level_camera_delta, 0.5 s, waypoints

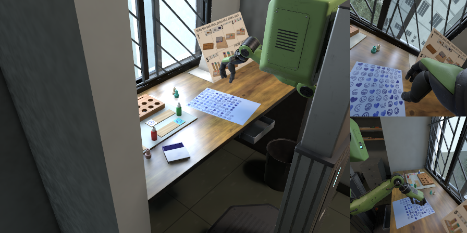R 235 685 1317, -2 100 5, -46 -5 89, 36, tips 14 21 124, 24 72 125, 7 72 125, -10 40 66. Base. Camera 1552, -1 57 82, 100 2 0

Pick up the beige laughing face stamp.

R320537540501455493500t500500500i501500500m500500500r500500500 B500500500
